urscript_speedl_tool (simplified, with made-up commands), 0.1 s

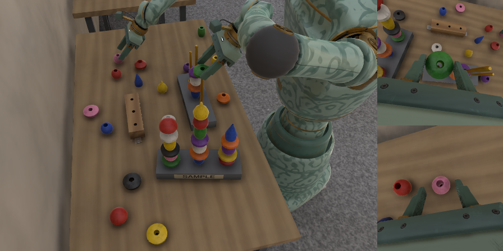R -282 776 1013, -63 76 -14, -21 0 98, 60. L 42 587 689, -64 77 -9, -13 0 99, 56. Base. Camera 826, 0 78 62, 100 0 0

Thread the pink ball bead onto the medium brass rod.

right: speedl(in_tool([-0.013, 0.004, 0.089, 0.00, 0.00, 0.00]), a=5)
right: rq_move(117)
left: speedl(in_tool([-0.031, 0.000, 0.031, 0.00, 0.00, 0.00]), a=5)
left: rq_move(134)
set_base([0.000, 0.000, 0.00])
